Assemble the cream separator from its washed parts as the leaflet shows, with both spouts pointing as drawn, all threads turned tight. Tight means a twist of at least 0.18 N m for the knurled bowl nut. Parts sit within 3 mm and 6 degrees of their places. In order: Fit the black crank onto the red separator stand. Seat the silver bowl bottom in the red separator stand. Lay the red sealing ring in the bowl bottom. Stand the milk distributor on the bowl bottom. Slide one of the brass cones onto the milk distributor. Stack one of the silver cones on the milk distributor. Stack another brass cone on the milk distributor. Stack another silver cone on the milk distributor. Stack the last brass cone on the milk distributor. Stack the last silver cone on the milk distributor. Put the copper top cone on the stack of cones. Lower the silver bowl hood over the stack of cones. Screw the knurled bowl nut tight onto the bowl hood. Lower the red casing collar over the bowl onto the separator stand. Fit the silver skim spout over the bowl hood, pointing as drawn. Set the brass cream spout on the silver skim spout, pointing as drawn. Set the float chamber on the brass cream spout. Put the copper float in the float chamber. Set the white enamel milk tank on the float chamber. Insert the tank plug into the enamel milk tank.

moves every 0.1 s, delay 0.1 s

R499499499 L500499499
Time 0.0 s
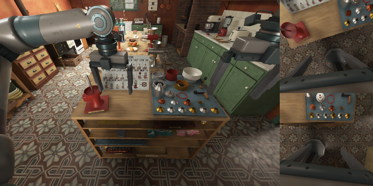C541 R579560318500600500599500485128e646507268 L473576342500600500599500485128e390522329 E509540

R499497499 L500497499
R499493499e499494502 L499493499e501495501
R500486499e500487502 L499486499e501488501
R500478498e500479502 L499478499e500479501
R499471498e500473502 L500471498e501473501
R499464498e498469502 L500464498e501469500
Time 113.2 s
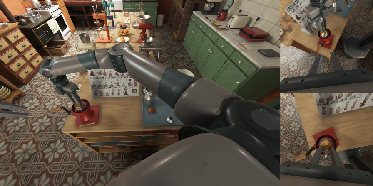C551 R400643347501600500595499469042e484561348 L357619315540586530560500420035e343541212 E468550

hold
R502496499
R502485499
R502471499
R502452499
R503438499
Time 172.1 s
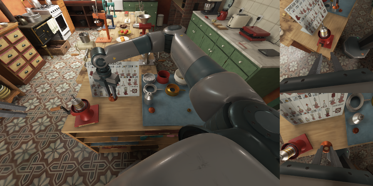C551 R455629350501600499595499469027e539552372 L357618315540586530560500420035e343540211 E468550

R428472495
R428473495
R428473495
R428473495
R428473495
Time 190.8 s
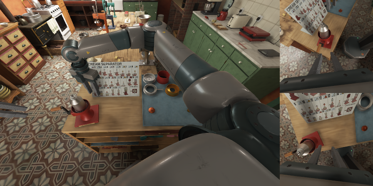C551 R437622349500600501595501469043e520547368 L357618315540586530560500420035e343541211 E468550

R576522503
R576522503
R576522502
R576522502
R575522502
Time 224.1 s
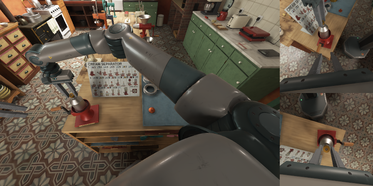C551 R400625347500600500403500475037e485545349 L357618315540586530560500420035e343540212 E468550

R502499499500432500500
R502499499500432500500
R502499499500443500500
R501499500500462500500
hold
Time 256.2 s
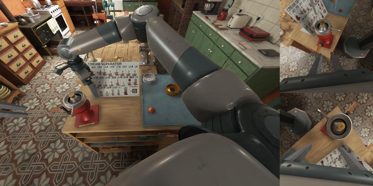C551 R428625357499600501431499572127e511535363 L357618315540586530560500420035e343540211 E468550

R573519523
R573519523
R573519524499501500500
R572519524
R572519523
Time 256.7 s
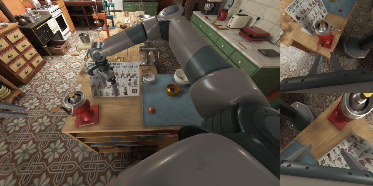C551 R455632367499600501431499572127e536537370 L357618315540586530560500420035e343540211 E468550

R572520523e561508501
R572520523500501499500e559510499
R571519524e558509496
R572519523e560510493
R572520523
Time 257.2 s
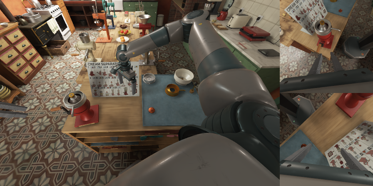C551 R484641377500600500432500573127e566541371 L357619315540586530560500420035e342541211 E468550

R572519523
R571519524
R572519523
R571519524500501500500e549511483
R571519524e545509482
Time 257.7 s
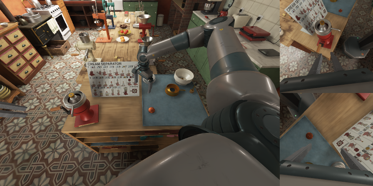C551 R511648386500600500432500573127e588545365 L357618315540586530560500420035e342540211 E468550

R571519524e543509481
R572520523e541511480
R571519523e537510480
R572519523e533509481
R571519523
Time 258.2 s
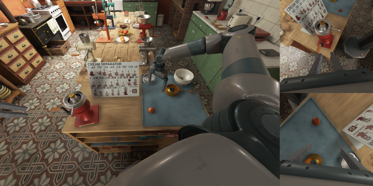C551 R538657396499600500432500574127e605549357 L357619315540586530560500420035e342541212 E468550

R571519523501501500500
R571519523
R569519523
R560523519
R547526515
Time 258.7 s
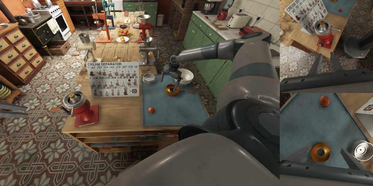C551 R562664405499600500433500574127e614553351 L357619315540586530560500420035e342541212 E468550

R530524509500501499500
R516519505
R506512502
R503507500
R501503499
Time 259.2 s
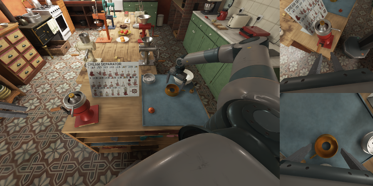C551 R575673409500600500433500575127e614556351 L357619315540587530560500420035e342541212 E468550

hold
hold
hold
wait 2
R500510499
R501521500
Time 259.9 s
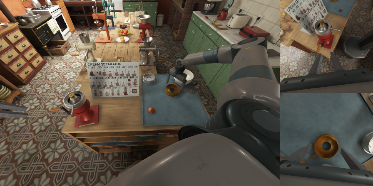C551 R575673409500600500433500575127e613557351 L357619315540587530560500420035e342541212 E468550

R501528500
R500526500
R500519499
R500511499
hold
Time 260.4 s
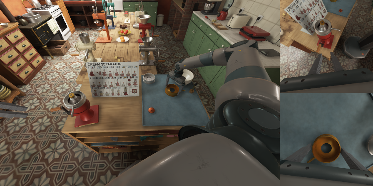C551 R575683409500600500433500575127e610561353 L357619315540587530560500420035e342541212 E468550

hold
hold
R500499499501500500460
R500499499501500500460
R500499499500500500460
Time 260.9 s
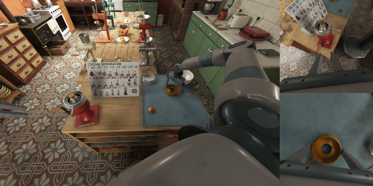C551 R575684409500600500433500575126e609561353 L357619315540587530560500420035e342541212 E468550

R500499499500500500490
R500497499500500500490
R498486498500500500490
R494472497
R480457493501499500500
R466447487
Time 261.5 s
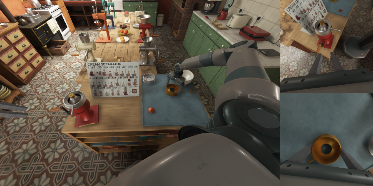C551 R574682409500600500433500575116e610560352 L357619315540587530560500420035e342540211 E468550

R450449481500498500500
R440455477500497500500
R434463476
R432466475500497500500
R431467475500497500500e472489519
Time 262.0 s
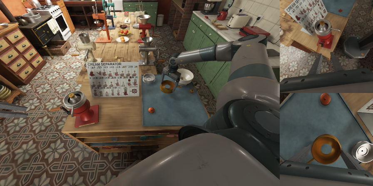C551 R557665403500600500432500573116e611554353 L357618315540587530560500420035e342541212 E468550

R431467474500497500500e468488520
R431467474500497500500e465488521
R432468474500497500500e459489522
R432468474500497501500e456488522
R431468474500497501500e452488522
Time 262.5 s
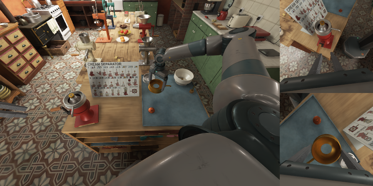C551 R528652393500600500429500570116e597549361 L357618315540587530560500420035e342540211 E468550

R432468474500497500500e449486521
R432468474500497500500e445485520
R432468474500497500500e444484518
R432467474e441485516
R432467474500497501500e439486514
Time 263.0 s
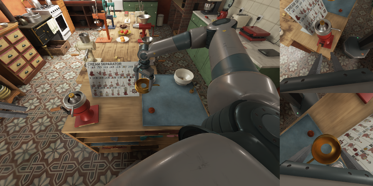C551 R502641383500600500426500568116e578543368 L357618315540587530560500420035e342540211 E468550

R432468474500497500500e439485511
R432468475500497501500e437484508
R432469474500497500500
R432469474
R431470474500497500500
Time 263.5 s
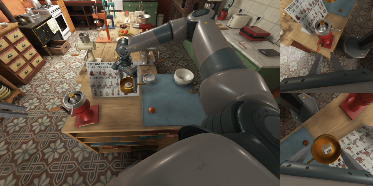C551 R476629374500600500424500565116e555537371 L357618315540587530560500420035e342540211 E468550

R431472474
R430473474500497501500
R430475474501497501500
R430477473501497501500e429491486
R430479473501497501500e428492482
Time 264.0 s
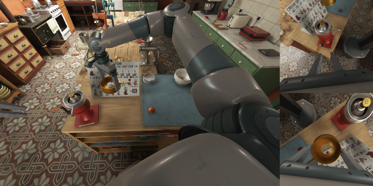C551 R451621365500600500422500562116e534533369 L357618314540586530560500420035e343540211 E468550

R429480473500497500500e428495478
R429482473500497500500e428499474
R429483473e428502470
R429484473500497501500e429503466
R431486474
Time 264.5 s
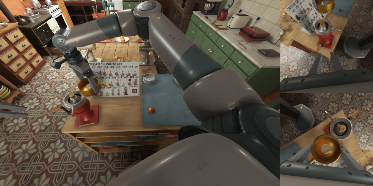C551 R421614354501600500419501559116e502532359 L357619315540586530560500420035e343540211 E468550

R440493477501498501500
R452501481501498501500
R469507487
R484509493
R495508498
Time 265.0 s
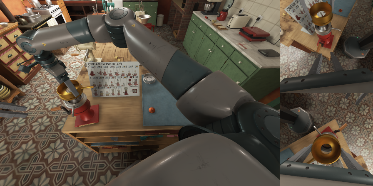C551 R401614347500600500418500557116e487534349 L358618315540586530560500420035e343540212 E468550

hold
R502501500
hold
hold
hold
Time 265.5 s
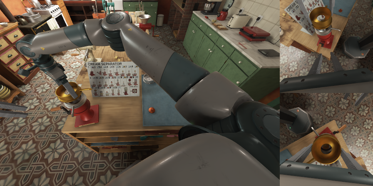C551 R399617347500600500418500557116e484536348 L357618315540586530560500420035e343540211 E468550

R502497499
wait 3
R503496499
R504496499
hold
hold
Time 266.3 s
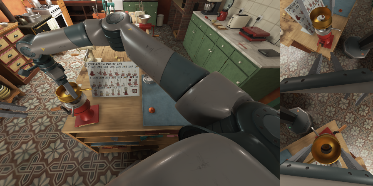C551 R399617346500600500418500557116e485536348 L357618315540586530560500420035e343540211 E468550

hold
hold
R503506500
R503515500
R503521500
R503520500
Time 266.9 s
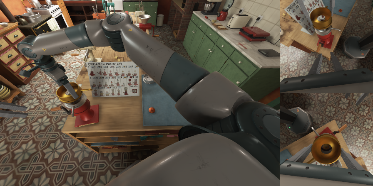C551 R400618347500600500418500557116e485537349 L357618315540586530560500420035e343540211 E468550

R503517499
R503513499
R502508499
R502504499
hold
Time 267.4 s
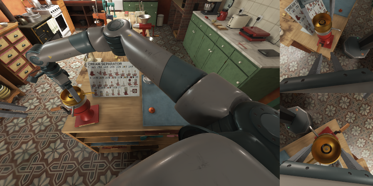C551 R400626347500600500418500557116e485542349 L357618315540586530560500420035e343540211 E468550

hold
hold
R502497499
hold
hold
R502499499500500500512
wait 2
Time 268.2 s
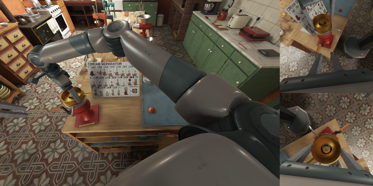C551 R400627347500600500418500557127e484542349 L357618315540586530560500420035e343540211 E468550

hold
R502493500
R502480500
R505464502
R509451506
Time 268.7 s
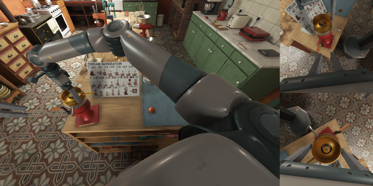C551 R400625347500600500418500557128e484541349 L357618315540586530560500420035e343540212 E468550

R520451517501499500500
R533463531501499499500
R546478543502499499500
R553490551502499499500
R556495554502499499500
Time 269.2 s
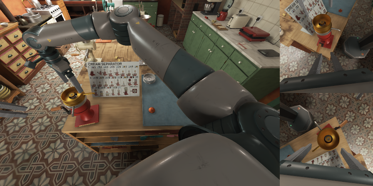C551 R407610355500600501417500556128e493532354 L357618315540586530560500420035e343540212 E468550

R557498554502499498500
R558498554502498498500
R558499554502498498500
R558499555503499498500
R558499555503499498500
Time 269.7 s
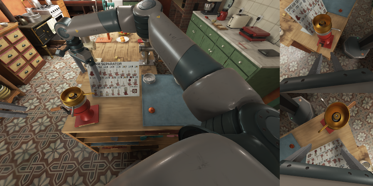C551 R430609378502600504416499554128e515531364 L357618315540586530560500420035e343540211 E468550

R558499555
R558499555502499499500e539502511
R558499555503498499500e537500509
R558499555
R558501554503498498500
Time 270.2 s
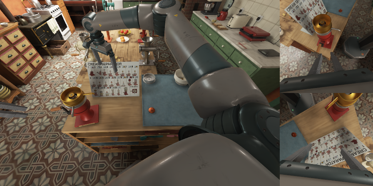C551 R449610397503600507415499553128e529531368 L357618315540586530560500420035e343540211 E468550

R559504553
R560510551503499498500
R561515549503499498500
R561520546503499498500
R561525543503498498500
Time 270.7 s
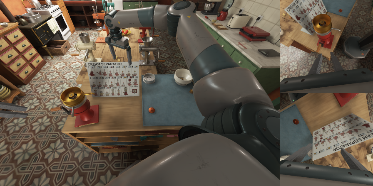C551 R471612418505599510414499551128e543533371 L357619315540586530560500420035e343540211 E468550

R561530539
R560535536503498499500
R559539533503499499500
R558544529503499498500
R557546526503499498500
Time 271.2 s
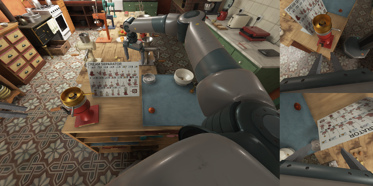C551 R496626434507599514413499549128e557543372 L357618315540586530560500420035e342540211 E468550

R557548525503499498500e519527499
R556549524503499499500e516528499
R554551523503499499500e511529499
R548555519502499499500
R537562514502499499500
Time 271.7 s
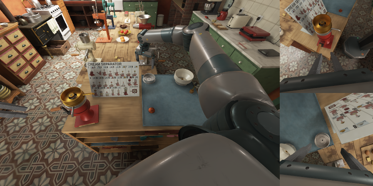C551 R515643444509598517412500548128e564551371 L357618315540586530560500420035e342540211 E468550

R524564509
R513561504
R505550501
R502536499
R501522499
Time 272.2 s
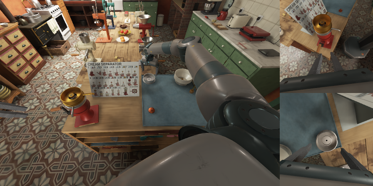C551 R524666448509598518412500547128e561565370 L357619315540587530560500420035e342540211 E468550

R501512498
R501506498
hold
hold
hold
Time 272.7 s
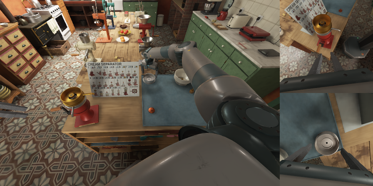C551 R525673448509598518412500547128e559569370 L357618315540586530560500420035e342540211 E468550

hold
hold
hold
R499498498
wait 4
R500510499
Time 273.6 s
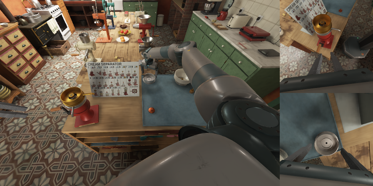C551 R524673448509598518412500547128e559569370 L357619315540586530560500420035e342540211 E468550

R500521499
R500528499
R500527498
R500519498
R501512498
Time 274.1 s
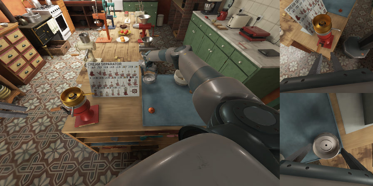C551 R524680448509598518412500547128e555575369 L357619315540586530560500420035e342540211 E468550

hold
hold
hold
R501499498500500500460
R501499498500500500460
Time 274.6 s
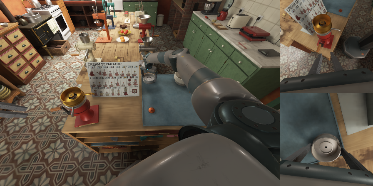C551 R524683448509598518412499547128e554577368 L357619315540586530560500420035e342540211 E468550

R501499498500500500460
R501498498500500500490
R501496498500500500490
R501486498500500500490
R501471499
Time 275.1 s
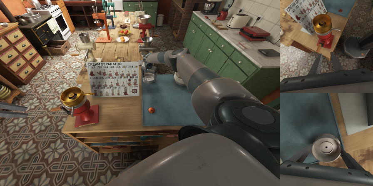C551 R524683448510598518412500547115e554577368 L357619315540586530560500420035e342540211 E468550

R500451499
R500435499
R501425498
R500421498e520453503
R500420498e516454502
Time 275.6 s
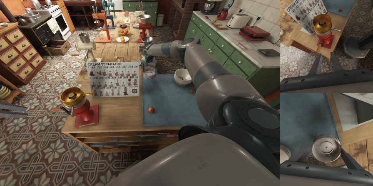C551 R524660448509598518412500547115e564562370 L357618314540586530560500420035e342540211 E468550

R500421498e512456501
R501421498
R500421498
R498422496
R493426492
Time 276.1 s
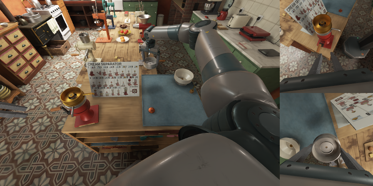C551 R524631448509598518412500547115e570545370 L357618314540586530560500420035e342540211 E468550

R479441482
R466458471500501500500
R453475461500502500500
R446485455e479486502
R442491451500502500500e473487503
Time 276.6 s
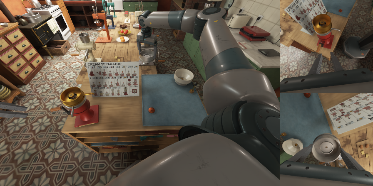C551 R513615439509598518412499548115e570537369 L357618315540586530560500420035e342540211 E468550

R441493450500503500500
R441494450
R441494450500503500500
R441494450
R441494450500502500500
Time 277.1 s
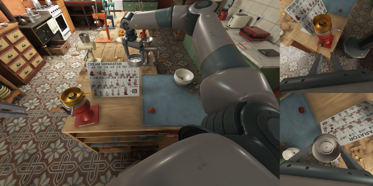C551 R488613419511598518414500552115e557532370 L357618315540586530560500420035e342540211 E468550

R441494450499502500500
R441494450499502500500e449493498
R441494450500502500500
R441494451500502500500
R441494451500503501500
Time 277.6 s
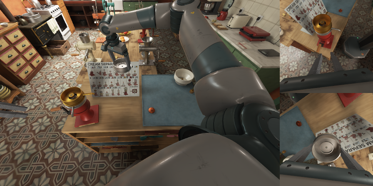C551 R468611402511598518416500554115e544530370 L357619315540586530560500420035e343540211 E468550

R441494451
R442495451500503501500
R442495450
R442495450500502500500
R442494451500502500500e437499478
